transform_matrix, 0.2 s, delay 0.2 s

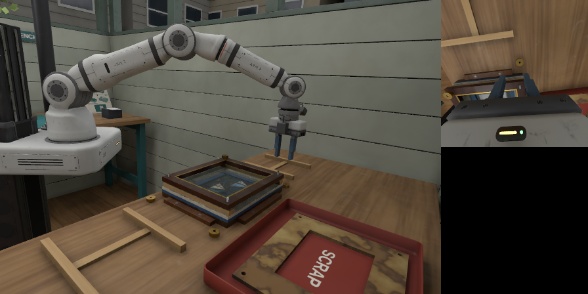R 776 -96 117, 0 0 -100, 68 -73 0, 39. Base. Camera 466 -892 351, 11 96 -26, 99 -10 5
matrix: 0.730 0.684 0.002 0.776 0.684 -0.730 -0.002 -0.096 0.000 0.003 -1.000 0.117; gripper: 0.039
base: 0.000 0.000 0.000

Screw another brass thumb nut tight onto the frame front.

matrix: 0.546 0.838 0.003 0.793 0.838 -0.546 0.000 -0.105 0.002 0.003 -1.000 0.069
base: 0.000 0.000 0.001
